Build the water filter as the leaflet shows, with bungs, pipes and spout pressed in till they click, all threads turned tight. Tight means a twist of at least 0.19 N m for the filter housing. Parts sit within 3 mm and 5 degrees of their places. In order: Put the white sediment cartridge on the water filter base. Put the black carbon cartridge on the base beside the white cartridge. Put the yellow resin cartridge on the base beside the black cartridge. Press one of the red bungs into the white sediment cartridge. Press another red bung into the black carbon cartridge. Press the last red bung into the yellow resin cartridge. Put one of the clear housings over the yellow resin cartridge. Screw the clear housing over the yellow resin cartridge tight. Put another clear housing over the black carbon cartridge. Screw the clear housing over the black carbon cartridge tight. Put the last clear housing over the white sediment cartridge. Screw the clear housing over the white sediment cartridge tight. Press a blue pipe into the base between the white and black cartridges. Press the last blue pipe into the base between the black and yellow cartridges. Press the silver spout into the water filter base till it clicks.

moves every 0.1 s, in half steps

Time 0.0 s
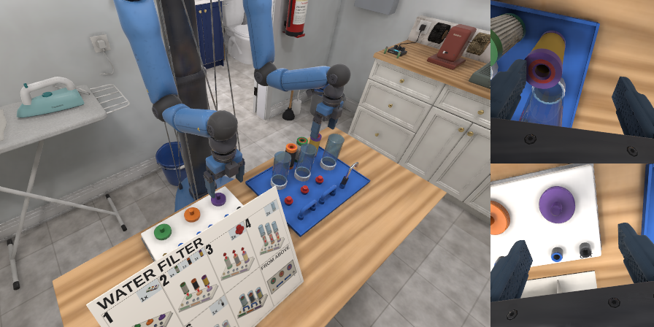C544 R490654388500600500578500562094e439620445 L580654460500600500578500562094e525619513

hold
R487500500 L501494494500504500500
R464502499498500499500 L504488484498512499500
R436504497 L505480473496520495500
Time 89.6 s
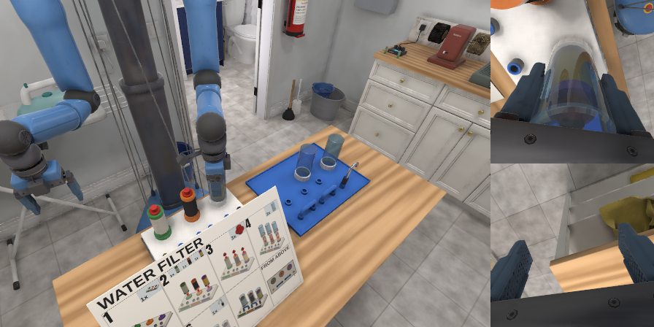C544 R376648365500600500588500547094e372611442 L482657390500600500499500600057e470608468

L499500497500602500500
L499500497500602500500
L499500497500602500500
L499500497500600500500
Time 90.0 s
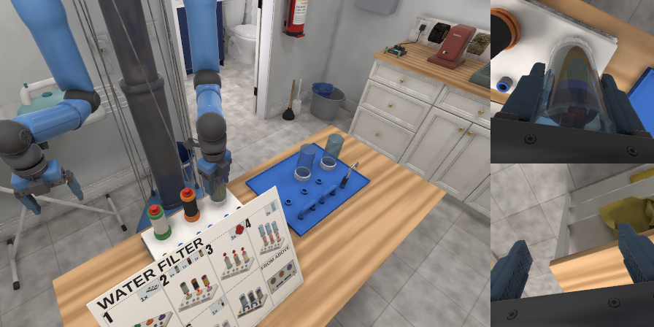C544 R376648365500600500588500547094e372611442 L482657390500600500570500571057e470608469

L499500497500600500500
L499500497500602500500
L497500497499602502500
L497500497499602502500
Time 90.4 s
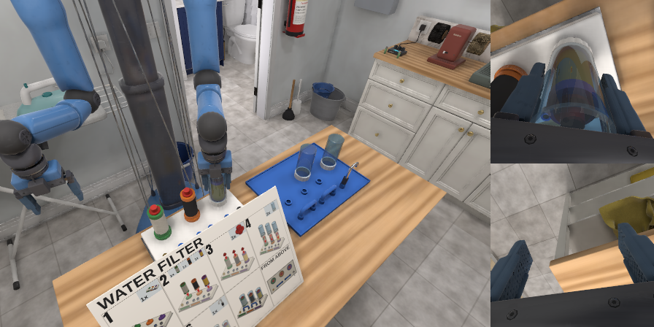C544 R376648365500600500588500547094e372611442 L483657390500600500600500502057e470608469

L497500497500602500500
L497500497500602500500
L495500496500602500500
L495500496500602500500
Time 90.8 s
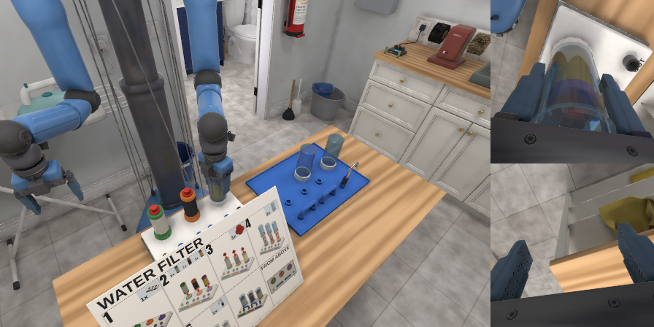C544 R376648365500600500588500547094e372611442 L483657390500600500572500430057e470608469

L494500498500600500500
L494500498502602501500
L494500498502602501500
L494500498500602500500
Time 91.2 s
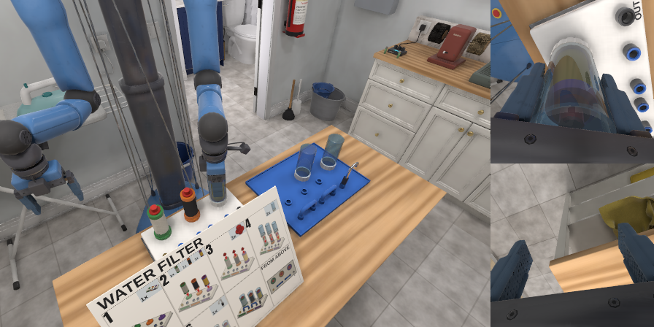C544 R376648365500600500588500547094e372611442 L483657390500600500502500400057e470608468

L494500500500602500500
L496500501500602500500
L496500501500600500500
L496500501500600500500
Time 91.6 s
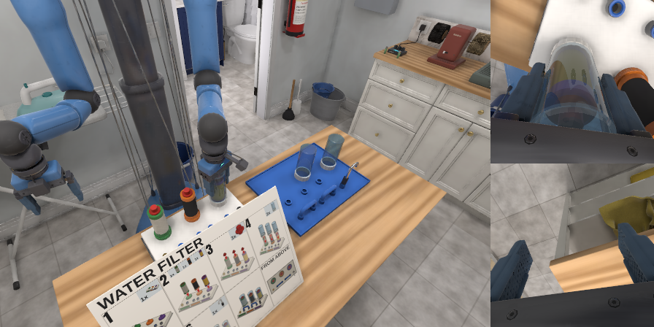C544 R376648365500600500588500547094e372611442 L483657390500600500431500427057e470608468

L496500501500596500510
L496500501500560500509
hold
hold
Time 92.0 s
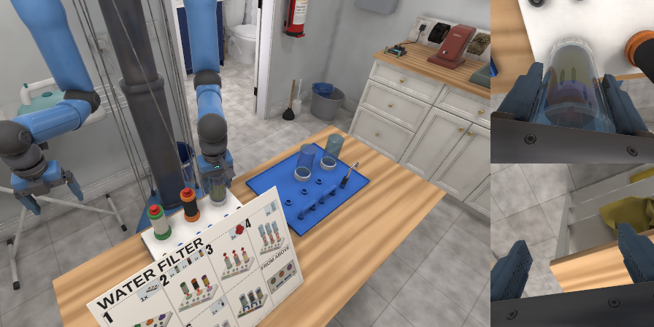C544 R376648365500600500588500547094e372611442 L482657390500600500406500465067e470608468

L497500501501492498500
L499500502501456498500
L502500501500418500500
L502500501499402502500
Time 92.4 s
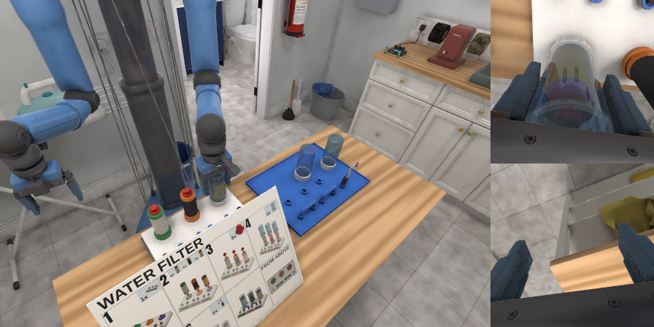C544 R376648365500600500588500547094e372611442 L482657390500600501423501436066e470608468

L500500500500400500500
L500500500500400500500
L498500499500400500500
L499500502500398500500
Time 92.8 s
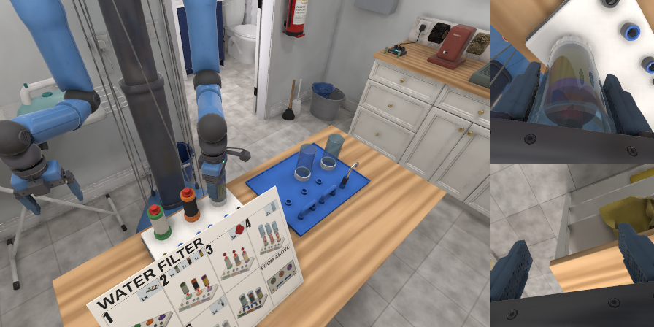C544 R376648365500600500588500547094e372611442 L482657390500600500489500401066e470608468

L500500500500398500500
L500500500500400500500
L500498500500398500500
L500498500500398500500
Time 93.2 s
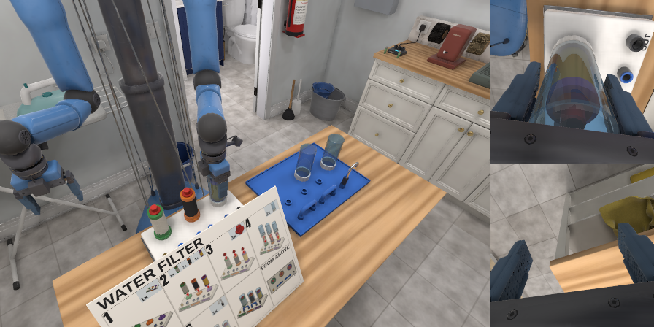C544 R376648365500600500588500547094e372611442 L482657390500600500563500422066e470608468

L500500500500400500500
L500500500500400500500
L500500500500398500500
L500500500500398500500
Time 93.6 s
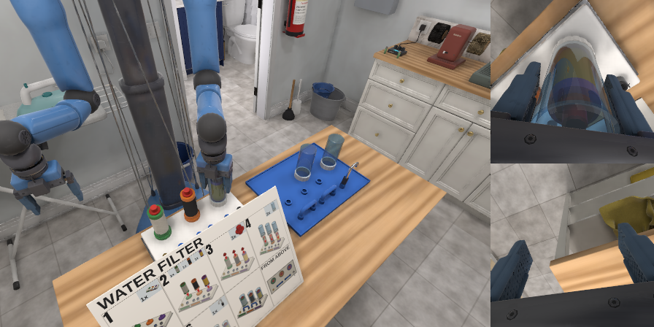C544 R376648365500600500588500547094e372611442 L482657390500600500599500489066e470608468

L500500500500400500500
L500498500500400500500
L500498500500398500500
L500500500500398500500
